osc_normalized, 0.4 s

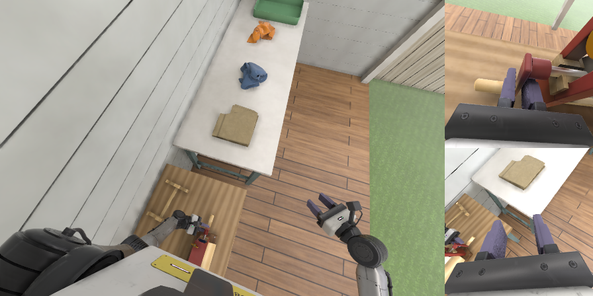R 357 -293 492, 60 61 -53, 71 -70 0, 44. L 88 74 91, 3 -91 -41, -100 -4 0, 13. Base. Camera 212 19 1102, 34 13 -93, 35 -94 0

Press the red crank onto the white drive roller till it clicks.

[0.000, 0.000, 0.000, 0.000, 0.000, 0.000, 0.07, 0.003, 0.018, 0.006, 0.000, 0.000, 0.000, 0.32, 0.002, 0.000, 0.000]
